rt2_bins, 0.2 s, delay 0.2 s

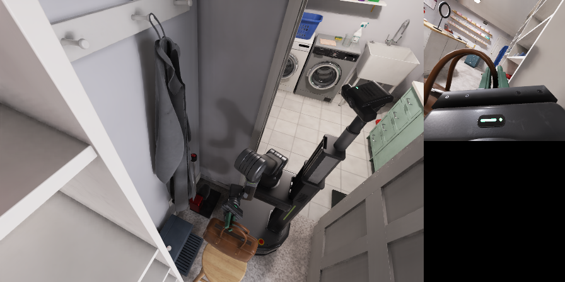R 164 460 960, -18 95 25, 82 0 58, 13. Camera 136 782 1865, 27 -63 -73, -90 -43 4

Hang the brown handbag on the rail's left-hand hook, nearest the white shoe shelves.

0 128 128 141 128 128 128 229
